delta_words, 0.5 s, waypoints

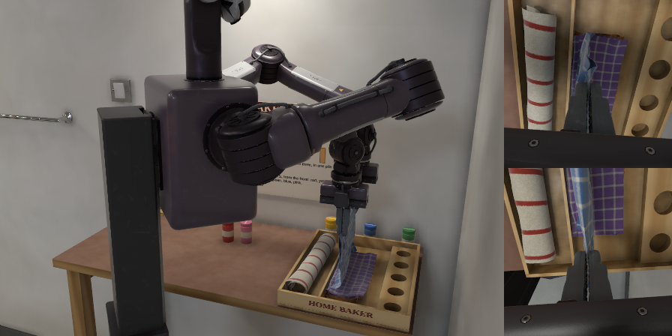R 225 490 1122, 0 100 0, 94 0 -35, 2. L 293 489 1303, 0 100 -1, 94 0 -35, 2. Base. Camera 672, 0 28 96, 100 0 0

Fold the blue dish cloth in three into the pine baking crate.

R right 19 down 19 near 8 tipaway 0 open 1 L right 19 down 19 near 8 tipaway 1 open 1 B500500500
